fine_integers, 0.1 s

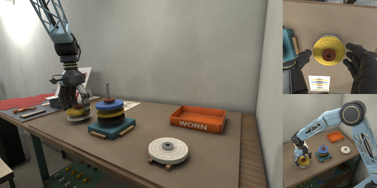R 633 333 86, 0 0 -100, 2 100 0, 113, tips 0 -71 176, 30 58 178, 0 65 178, -30 59 178. Base. Camera 230 -311 278, 81 54 -22, 54 -84 -7
63333,33315,8568,247,31399,35,11290,0,-7148,17583,3034,5824,17830,0,6471,17800,-3035,5877,17841,0,0,0

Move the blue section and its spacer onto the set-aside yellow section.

63343,33335,13047,249,31406,23,12883,0,-7948,17583,3034,7324,17830,0,7572,17800,-3034,7277,17841,-13,0,-3
